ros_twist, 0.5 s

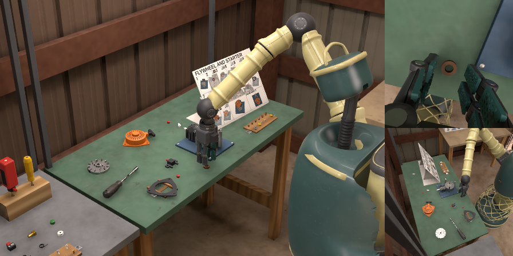R 637 -22 50, 0 0 -100, 1 -100 0, 44. Base. Camera -521 1447 1279, 56 -66 -50, -76 -65 0

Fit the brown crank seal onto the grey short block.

twist: {linear: {x: 0.002, y: 0.000, z: -0.041}, angular: {x: -0.01, y: 0.01, z: 0.00}}
gripper: {position: 0.044}
cmd_vel: {linear: {x: 0.000, y: 0.000}, angular: {z: 0.000}}
